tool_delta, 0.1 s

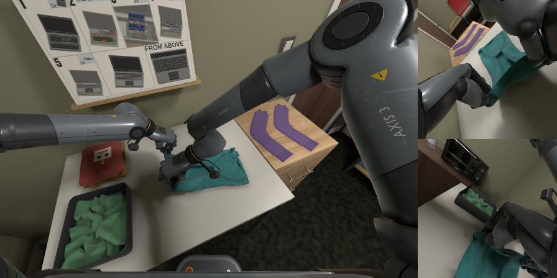R -133 517 248, -24 97 -5, -93 -25 -25, 0, tips 15 36 124, 24 51 125, 6 52 125, -13 48 121. L -174 521 391, -15 99 4, -94 -13 -31, 0, tips 15 -37 124, 24 -50 125, 6 -50 126, -13 -47 121. Base. Head 0 49. Camera 637, 0 75 66, 100 0 0

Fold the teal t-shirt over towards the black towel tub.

R501511518499500500500t506537482i498477488m500488493r500501500 L501513517500502499500t507461480i498522490m500513493r500500500 B500500500
